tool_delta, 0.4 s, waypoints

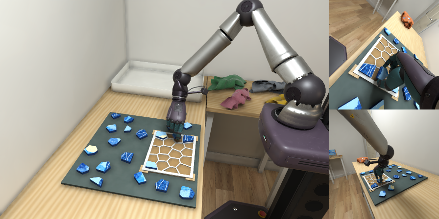R 93 606 785, -1 100 1, -13 1 -99, 27, tips 15 17 124, 15 74 125, 7 44 68, -10 41 60, -21 40 55. Base. Camera 659, 3 53 85, 100 -5 0

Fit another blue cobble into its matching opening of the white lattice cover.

R506498506500501496485t500505500i501496499m500500500r500500500l500500500 B500500500
